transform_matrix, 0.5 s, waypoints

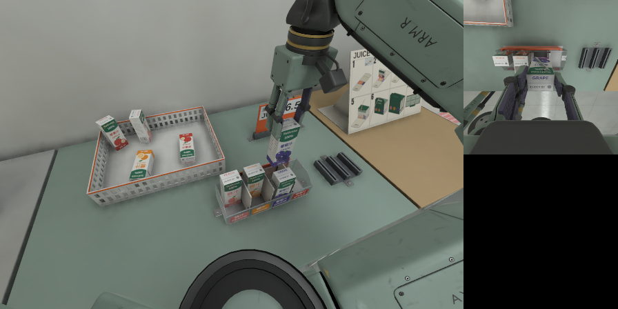R 567 -11 1074, 0 0 -100, 59 -81 0, 47. Base. Head 15 48. Camera 232 20 1323, 65 17 -74, 26 -97 0
matrix: 0.810 0.586 0.002 0.567 0.586 -0.810 0.000 -0.011 0.002 0.001 -1.000 1.074; gripper: 0.047
base: 0.000 0.000 0.000
head: 0.260 0.836

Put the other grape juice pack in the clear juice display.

matrix: 0.809 0.587 0.003 0.567 0.587 -0.809 0.002 -0.009 0.003 0.000 -1.000 1.011; gripper: 0.043
head: 0.260 0.834
